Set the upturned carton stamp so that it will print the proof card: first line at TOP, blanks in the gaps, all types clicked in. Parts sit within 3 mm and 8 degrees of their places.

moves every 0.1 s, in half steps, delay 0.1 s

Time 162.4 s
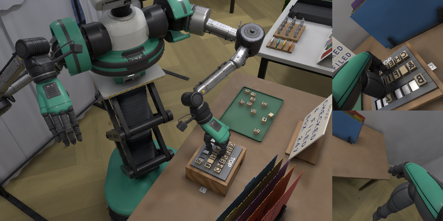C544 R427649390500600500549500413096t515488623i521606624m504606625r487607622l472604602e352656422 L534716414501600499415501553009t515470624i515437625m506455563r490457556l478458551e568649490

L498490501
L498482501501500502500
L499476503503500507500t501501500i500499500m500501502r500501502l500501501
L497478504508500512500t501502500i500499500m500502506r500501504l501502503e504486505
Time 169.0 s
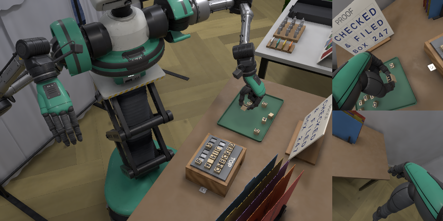C544 R427649390500600500549500413096t515488623i521606624m504606625r487607622l472604602e352656422 L564702456470595507415470543006t515467624i516438625m507455563r490458557l478458551e570639552

L413496389488508494500e528510373
L417496391485506487500e516510371
L422506402484504485500e504514378
L435514416485504487500
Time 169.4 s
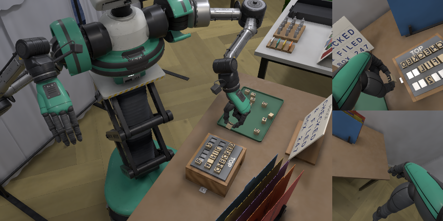C544 R427649390500600500549500413096t515488623i521606624m504606625r487607622l472604602e352656422 L547702433476597500416479550006t515467624i516438625m507455563r490458556l478458551e576641525

L459526447489504490500
L481536478493502495500
L496532495496500497500
L501518502
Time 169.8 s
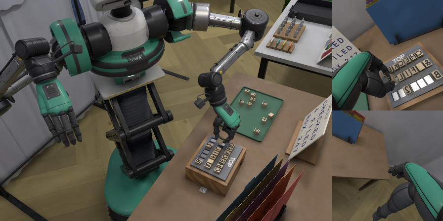C544 R427649390500600500549500413096t515488623i521606624m504606625r487607622l472604602e352656422 L539708423482598495416487553006t515467624i516438625m507455563r490458556l478458551e575645509

hold
hold
L500500500
hold
L500502500497500499500
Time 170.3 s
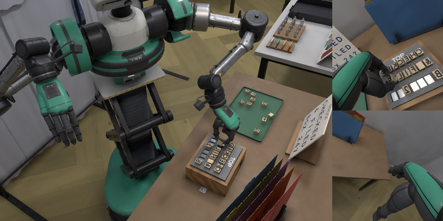C544 R427649390500600500549500413096t515488623i521606624m504606625r487607622l472604602e352656422 L539710423482598494416488552006t515467624i516438625m507455563r490458556l478458551e575646509

L500508500495498498500
L498516501493498499500t502487496r499499499
L498518501
L501516502
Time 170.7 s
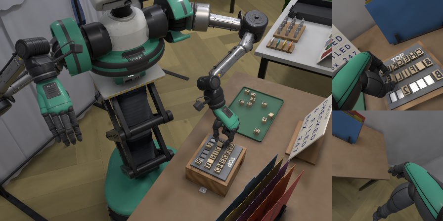C544 R427649390500600500549500413096t515488623i521606624m504606625r487607622l472604602e352656422 L539711422483598491415490552006t515467624i516438625m507455563r490458556l478458551e575647509

L503510501
L503506501499500498500
L504504500501500497500
L503504501502500495500
